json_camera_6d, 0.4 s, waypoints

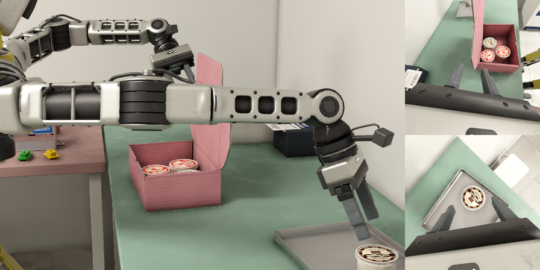R 277 147 1076, 39 92 7, -39 23 -89, 85. L -47 -126 1680, 36 78 -51, -93 33 -16, 41. Base. Camera 519, 0 -97 -26
{"right": {"position": [0.277, 0.147, 1.076], "rotation": [0.838, -0.316, -0.444, -0.386, 0.233, -0.893], "gripper": 0.085}, "left": {"position": [-0.047, -0.126, 1.680], "rotation": [-0.041, -0.537, -0.842, -0.931, 0.325, -0.163], "gripper": 0.041}, "base": [0.000, 0.000, 0.000]}

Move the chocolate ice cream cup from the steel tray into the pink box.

{"right": {"position": [0.296, 0.209, 1.084], "rotation": [0.838, -0.317, -0.444, -0.385, 0.233, -0.893], "gripper": 0.085}, "left": {"position": [-0.048, -0.126, 1.680], "rotation": [-0.038, -0.538, -0.842, -0.931, 0.325, -0.165], "gripper": 0.041}, "base": [0.000, 0.000, 0.000]}
